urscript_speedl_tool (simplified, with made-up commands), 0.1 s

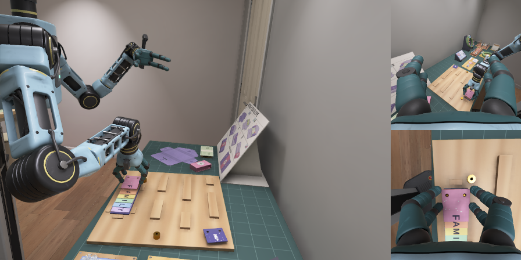R -198 428 786, 0 93 36, 100 0 0, 50, tips 19 -33 131, 19 33 131, -19 34 131, -19 -34 132. L -170 28 994, 53 16 -83, -83 -8 -55, 112, tips 19 66 131, 19 -66 131, -19 -66 131, -19 66 131. Base. Camera 481, 2 29 96, 100 -7 0

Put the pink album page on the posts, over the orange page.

right: speedl(in_tool([-0.009, 0.003, 0.023, 0.00, 0.00, 0.00]), a=5)
right: rq_move(140)
right: set_thumb([0.000, 0.000, 0.000])
right: set_index([0.000, 0.000, 0.000])
right: set_middle([0.000, 0.000, 0.000])
right: set_ring([0.000, 0.000, 0.000])
left: speedl(in_tool([0.000, 0.000, 0.000, 0.00, 0.00, 0.00]), a=5)
left: rq_move(0)
left: set_thumb([0.000, 0.000, 0.000])
left: set_index([0.000, 0.000, 0.000])
left: set_middle([0.000, 0.000, 0.000])
left: set_ring([0.000, 0.000, 0.000])
set_base([0.000, 0.000, 0.00])
